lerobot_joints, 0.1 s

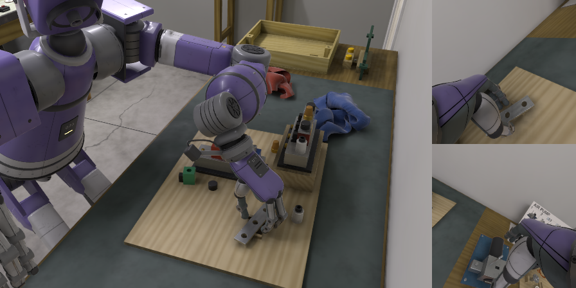R joints 35 93 38 117 93 -92 29, 416 -375 248, 0 0 -100, 100 0 0, 96, tips 15 -12 123, 21 106 124, 4 106 125, -13 107 122. L joints 113 27 -81 106 47 -88 75, 561 14 31, 0 0 -100, -100 4 0, 35, tips 15 -22 124, 24 -71 126, 6 -72 126, -10 -40 66. Torso joints 326. Base. Camera 790 -486 603, -44 68 -58, 84 55 0
{"right_j1.pos": 35.2, "right_j2.pos": 92.8, "right_j3.pos": 38.0, "right_j4.pos": 117.1, "right_j5.pos": 93.4, "right_j6.pos": -91.6, "right_j7.pos": 28.8, "right_grip.pos": 100, "right_thumb_x.pos": 14.9, "right_thumb_y.pos": -12.0, "right_thumb_z.pos": 123.1, "right_index_x.pos": 21.1, "right_index_y.pos": 105.6, "right_index_z.pos": 124.2, "right_middle_x.pos": 3.9, "right_middle_y.pos": 106.3, "right_middle_z.pos": 125.3, "right_ring_x.pos": -12.5, "right_ring_y.pos": 106.7, "right_ring_z.pos": 121.6, "left_j1.pos": 113.2, "left_j2.pos": 26.7, "left_j3.pos": -80.5, "left_j4.pos": 106.2, "left_j5.pos": 47.2, "left_j6.pos": -87.7, "left_j7.pos": 74.6, "left_grip.pos": 36, "left_thumb_x.pos": 15.3, "left_thumb_y.pos": -21.8, "left_thumb_z.pos": 124.5, "left_index_x.pos": 23.8, "left_index_y.pos": -71.3, "left_index_z.pos": 125.7, "left_middle_x.pos": 5.9, "left_middle_y.pos": -71.8, "left_middle_z.pos": 125.7, "left_ring_x.pos": -9.8, "left_ring_y.pos": -40.0, "left_ring_z.pos": 65.9, "t1.pos": 326.0, "forward.pos": 0.0, "left.pos": 0.0, "turn_left.pos": 0.0}

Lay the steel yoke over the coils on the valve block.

{"right_j1.pos": 35.2, "right_j2.pos": 92.8, "right_j3.pos": 38.0, "right_j4.pos": 117.1, "right_j5.pos": 93.4, "right_j6.pos": -91.6, "right_j7.pos": 28.8, "right_grip.pos": 100, "right_thumb_x.pos": 14.9, "right_thumb_y.pos": -12.0, "right_thumb_z.pos": 123.1, "right_index_x.pos": 21.1, "right_index_y.pos": 105.6, "right_index_z.pos": 124.3, "right_middle_x.pos": 3.9, "right_middle_y.pos": 106.3, "right_middle_z.pos": 125.3, "right_ring_x.pos": -12.6, "right_ring_y.pos": 106.7, "right_ring_z.pos": 121.6, "left_j1.pos": 112.6, "left_j2.pos": 26.8, "left_j3.pos": -80.8, "left_j4.pos": 106.2, "left_j5.pos": 46.5, "left_j6.pos": -87.3, "left_j7.pos": 74.7, "left_grip.pos": 25, "left_thumb_x.pos": 15.2, "left_thumb_y.pos": -26.2, "left_thumb_z.pos": 124.5, "left_index_x.pos": 23.8, "left_index_y.pos": -65.3, "left_index_z.pos": 125.7, "left_middle_x.pos": 5.9, "left_middle_y.pos": -65.8, "left_middle_z.pos": 125.7, "left_ring_x.pos": -9.9, "left_ring_y.pos": -40.5, "left_ring_z.pos": 65.2, "t1.pos": 326.0, "forward.pos": -0.1, "left.pos": -0.1, "turn_left.pos": 0.0}
